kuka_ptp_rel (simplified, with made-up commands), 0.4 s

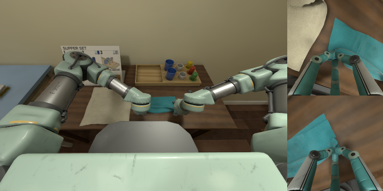R joints 92 44 -130 140 -165 85 55, 376 -215 30, 33 -3 -94, -82 -50 -27, 2, tips 0 -9 147, 7 4 147, -8 5 146. L joints 85 10 -115 125 -157 101 61, 377 16 30, 32 3 -95, 82 -51 26, 1, tips 0 7 147, 7 -5 147, -9 -5 146. Torso joints 372. Base. Head 0 55. Camera 98 -2 595, 56 0 -83, -1 -100 0

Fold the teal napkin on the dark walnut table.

R: PTP_REL {A1 0.44, A2 -0.44, A3 -0.99, A4 -0.03, A5 0.06, A6 -0.72, A7 1.00}
R: GRIP(7.1)
R: SET_thumb({thumb_x 0.0, thumb_y -1.4, thumb_z 0.5})
R: SET_index({index_x 1.7, index_y 0.8, index_z 1.3})
R: SET_middle({middle_x -1.4, middle_y 0.2, middle_z 1.6})
L: PTP_REL {A1 -0.25, A2 0.01, A3 0.01, A4 -0.07, A5 0.09, A6 -0.08, A7 -0.01}
L: GRIP(6.4)
L: SET_thumb({thumb_x 0.0, thumb_y 1.5, thumb_z 0.6})
L: SET_index({index_x 1.8, index_y -0.8, index_z 0.9})
L: SET_middle({middle_x -1.3, middle_y -1.0, middle_z 0.8})
